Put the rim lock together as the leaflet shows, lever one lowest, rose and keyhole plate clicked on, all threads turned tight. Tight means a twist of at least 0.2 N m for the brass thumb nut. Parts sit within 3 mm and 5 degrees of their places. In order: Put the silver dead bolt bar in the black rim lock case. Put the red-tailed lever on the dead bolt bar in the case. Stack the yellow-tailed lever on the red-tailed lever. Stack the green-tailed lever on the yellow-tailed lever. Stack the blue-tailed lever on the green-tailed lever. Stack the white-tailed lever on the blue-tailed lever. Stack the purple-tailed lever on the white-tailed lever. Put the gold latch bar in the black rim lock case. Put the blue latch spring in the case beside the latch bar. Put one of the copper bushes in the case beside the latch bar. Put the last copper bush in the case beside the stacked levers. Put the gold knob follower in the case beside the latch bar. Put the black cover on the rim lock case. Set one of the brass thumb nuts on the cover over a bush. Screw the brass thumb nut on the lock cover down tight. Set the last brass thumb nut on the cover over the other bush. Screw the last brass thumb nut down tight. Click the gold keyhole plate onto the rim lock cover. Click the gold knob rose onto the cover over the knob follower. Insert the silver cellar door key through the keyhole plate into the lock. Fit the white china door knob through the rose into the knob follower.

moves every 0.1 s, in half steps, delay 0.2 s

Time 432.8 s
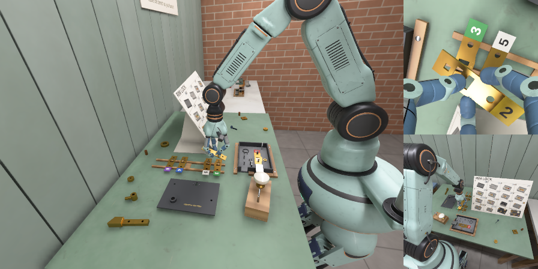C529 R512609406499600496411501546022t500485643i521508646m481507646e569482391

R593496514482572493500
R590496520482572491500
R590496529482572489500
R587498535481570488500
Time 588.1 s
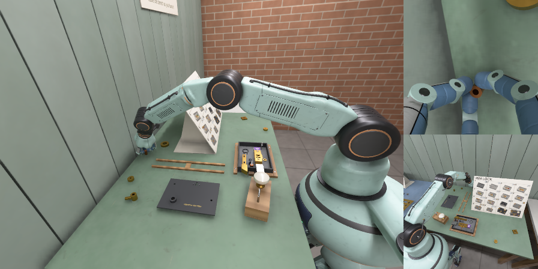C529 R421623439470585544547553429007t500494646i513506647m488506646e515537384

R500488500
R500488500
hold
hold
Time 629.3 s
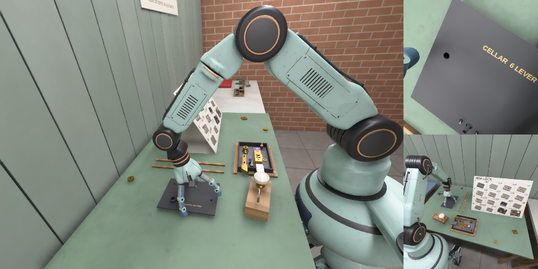C529 R490624364533594493408534520138t500435650i576534645m424535644e529503363

hold
R498502502m535493506
hold
hold
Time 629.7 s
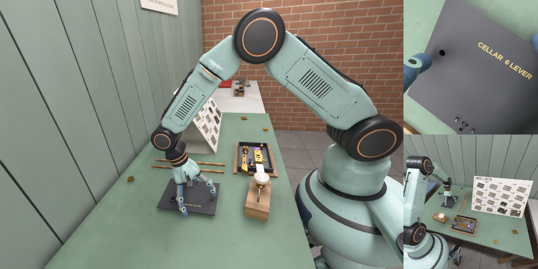C529 R489624365533594493408534520129t500445652i576529645m425531645e529504363

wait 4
R498502500t500501500i460492507m536492507
R496504501498498498500t500502500i459491506m537491506
R494504501t500503500
R495504503t500502500i459491506m538493506
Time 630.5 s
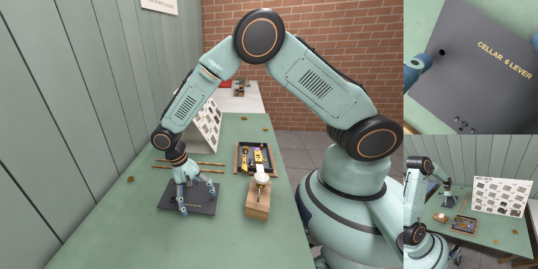C529 R489624365533594493408534519128t500445652i575528645m425530645e528504363

R495504503500500500500
R494504501
Rm538495506
hold
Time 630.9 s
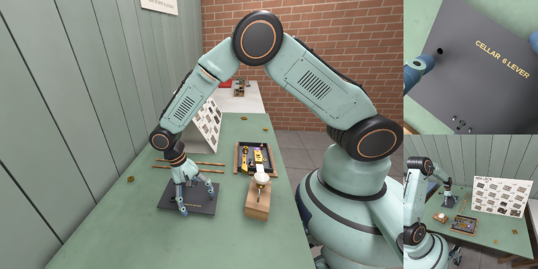C529 R488624365534594493408534518125t500448652i575526646m424526645e528505363

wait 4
R498502502
R501502504500498500500
hold
hold
hold
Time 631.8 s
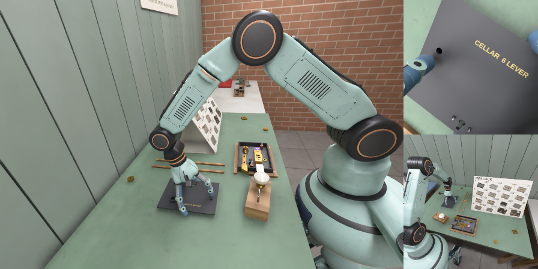C529 R488624365533594493408534518125t500448652i575525646m424526645e528504363

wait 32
R500498502
R500496502
R500494502
R500490500
R500488498
R498488498
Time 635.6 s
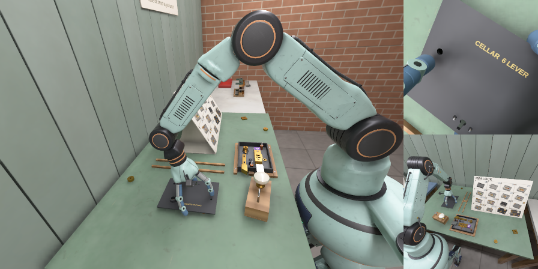C529 R488624366534594493408534518125t500448652i575526646m424527645e528504364

hold
hold
hold
hold
hold
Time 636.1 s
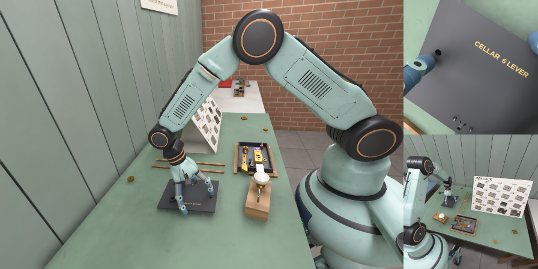C529 R488623365534594493408535518125t500448652i575526646m424528645e528504363

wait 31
R500498500
R500502502
R500504502
R500504500
R500500500
hold
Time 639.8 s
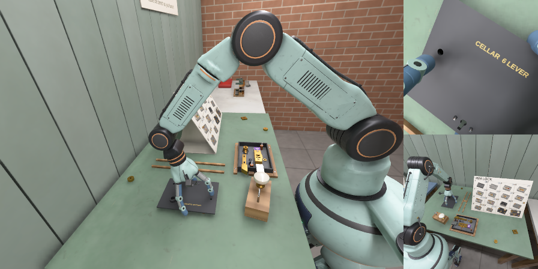C529 R488624366534594493408535518125t500448652i575526646m424528645e528504364

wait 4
Rt500497500i470497506m529496506
Rt500478495i484505504m515504504
Rt500456485i510520493m491519493
Rt500452478i519525485m482523487
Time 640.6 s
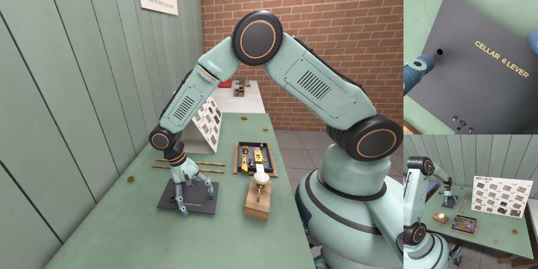C529 R488624365534594493408534518126t500447652i575526646m424528645e528504364

Ri519522484m480522483
Rt500486488i514514486m487513487
Rt500495495i506506494m496505495
Ri502502498
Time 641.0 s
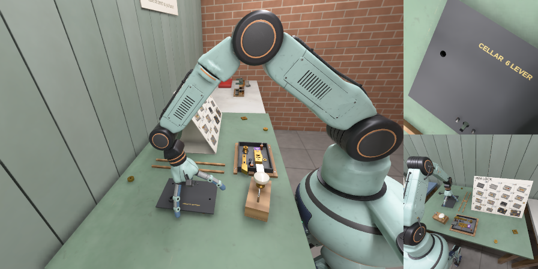C529 R488624366534594493408534518142t500396632i590549634m408550634e528504364

hold
R500496500
R500484500
R500476500
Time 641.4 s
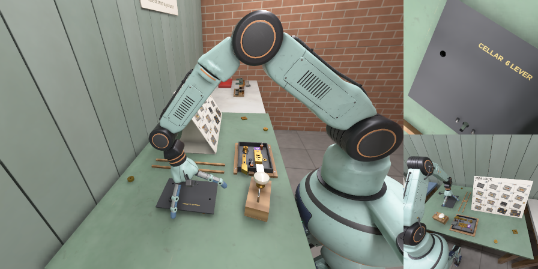C529 R488624366534594493408534518142t500391627i596555628m404555628e528504364

R500476500
R500482500
R500490500
hold
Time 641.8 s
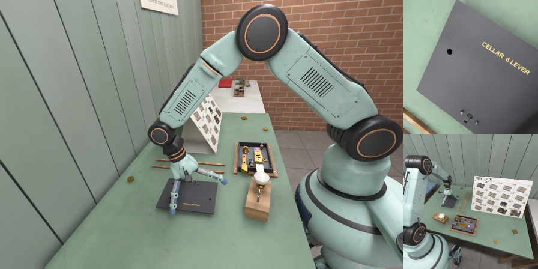C529 R488619366533594493408534518142t500391627i596555628m404555629e530502363

R500500500
hold
R504498499t500511509i489494508m510494508
R514496497t500512510i488493509m512493509
R518502496t500508506i489494507m511494507
R512516498t500505504i497499501m502499501
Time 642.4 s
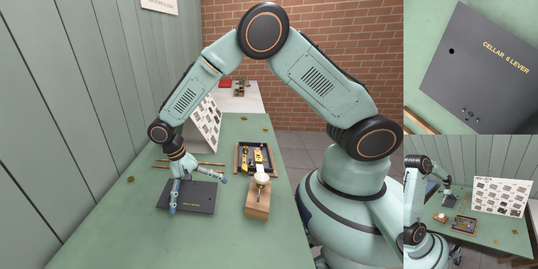C529 R488618365534594493408534518142t500397632i590552633m410552633e531500363

R504524499t500504503i495497504m505497504
R500526500t500504503i497498503
R500520500t500504503i497498503m505497504
R500510500t500504503i496498503m505497503
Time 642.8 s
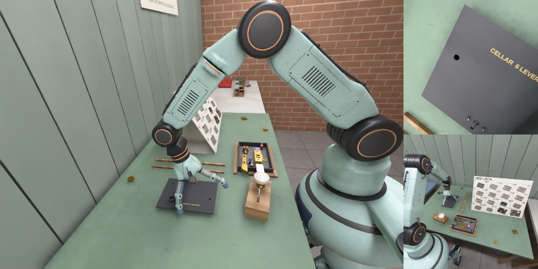C529 R491621365534594493408534518142t500404638i584548637m416549637e531501363

Rt500504503i496498503m504497503
Rt500504503i496498503m499500500
Rt500504502i496498503m499501499
Rt500504503i500500499
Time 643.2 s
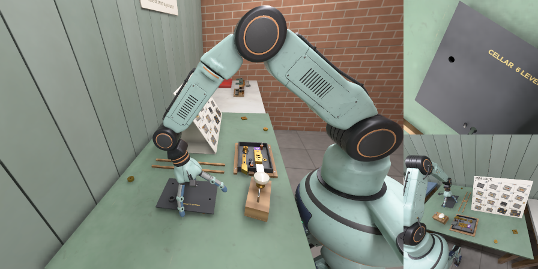C529 R491624365534594493408534518142t500409642i579545641m421545641e529503363

Rt500504502i500500499
Rt500504502
Ri501501500
Rt500502501i502501499m499501500
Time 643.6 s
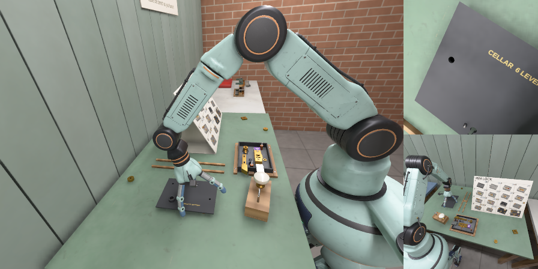C529 R491624365534594493408534518142t500414645i578545641m420546640e530503363

hold
R496502501500498500500
R492504502
R493504504t500499500
R495504503t500500499i495497503m508496504
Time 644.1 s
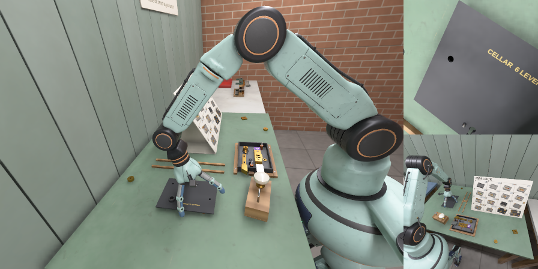C529 R490624365534594494408534517142t500417646i580546640m419547640e529503363

R496504501t500506501i489494506m514493507
R498504500t500511503i482490508m521489509
Rt500510503i481491507m521490508
Rt500507502i483492506
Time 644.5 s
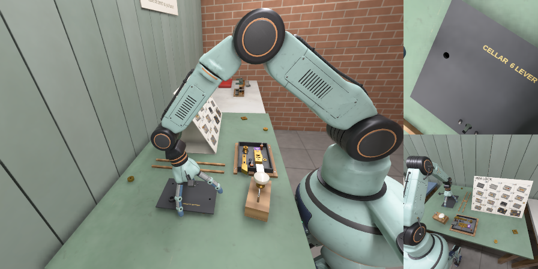C529 R489624365533594494407534517142t500420646i578543642m421544642e529504363

Rm519492507
R504506499497500496500
hold
hold
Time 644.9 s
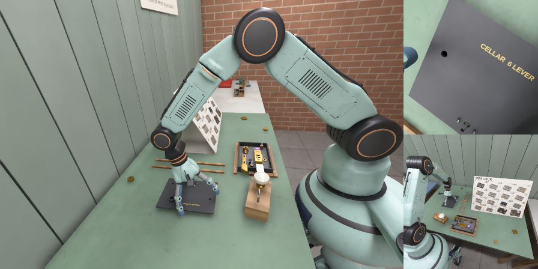C529 R488624366532594494407533517142t500430649i576540643m423540643e529503363

Ri484495506
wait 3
R500506500t500508501i474489507m529488508
R496506501t500513502i468485508m535484508
R494506501t500512502i467486507m536485508
R494504501t500507501i467488507
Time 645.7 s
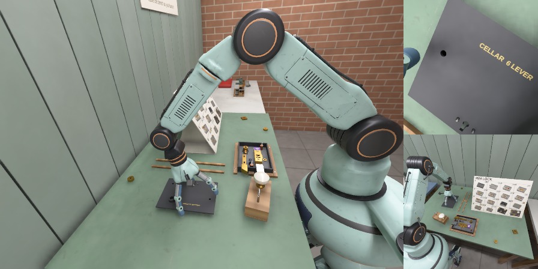C529 R488624366533594494407533517141t500434650i576538644m423538644e529504363

R496504501
hold
Rm536491507
hold
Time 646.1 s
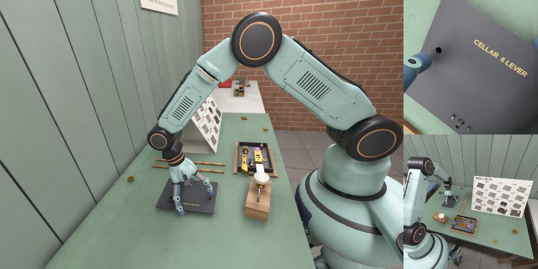C529 R486624366533594494407534517131t500444651i575532645m424532644e528505364

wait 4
R500504500t500502500i465492506m537491506
R498504500t500503500i464491506m539490506
R496504501
R494504501i463492506
R494504501
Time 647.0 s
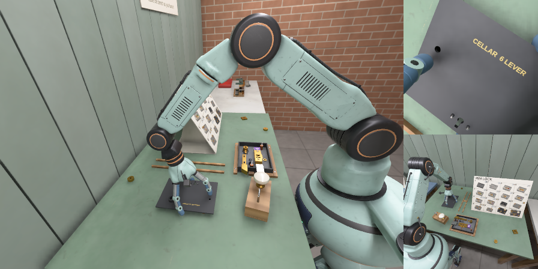C529 R486624366533594494407534517128t500446651i575530645m424530645e527505364

R494504501i463493506
hold
hold
hold
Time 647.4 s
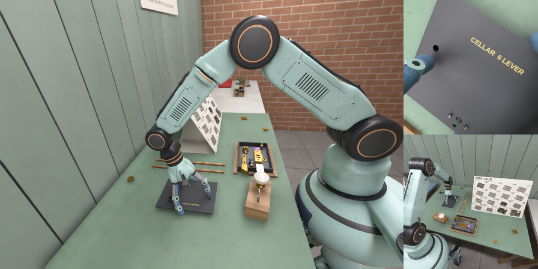C529 R485624366534594494408534517126t500447651i575527645m424527645e527506364

hold
hold
hold
R498502500
R500502500
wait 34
R500498500
R500496500
R500492500
R500490500
R498488500m539494506
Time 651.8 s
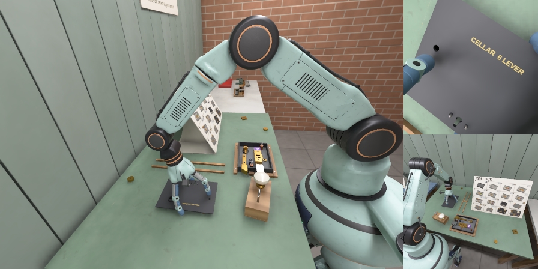C529 R485624366534594494408535517126t500447651i575528645m424527645e527506364

R498488500
hold
hold
hold
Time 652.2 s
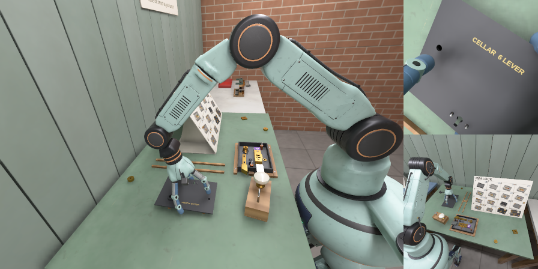C529 R485623366534594493408535517126t500447651i575528645m425528645e527506364

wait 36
R500480500
R502464500
R507446505500504502500
R517436513503512504500
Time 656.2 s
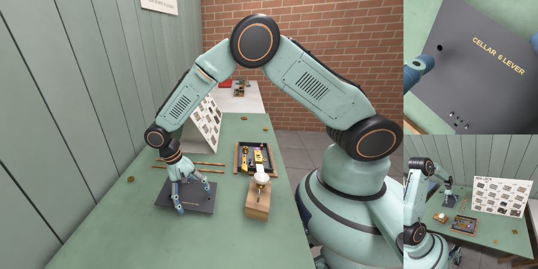C529 R485621366534594493408535517126t500447651i575528645m425528645e528504364

R534446526503524505500
R553464538504536507500
R565478548504544507500
R572484551504548507500
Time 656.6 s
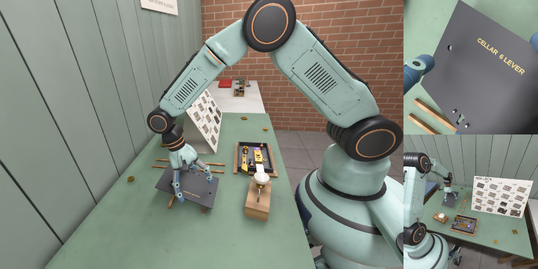C529 R489611369532594491409533526126t500447651i575528645m425528645e535497365

R574486552501550506500
R574486554501550506500
R572486555501550504500
R572486553499550504500
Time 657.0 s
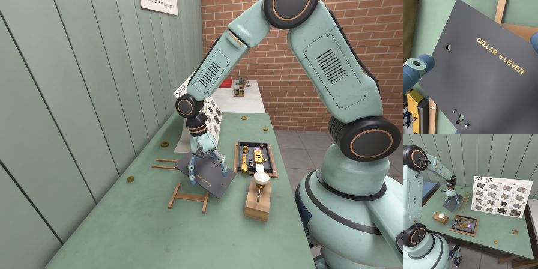C529 R506608381521596482425528560126t500447651i575528645m425528645e551485372

R572488553496550503500
R574488554496550501500
R574488554496550499500
R574488552496550499500
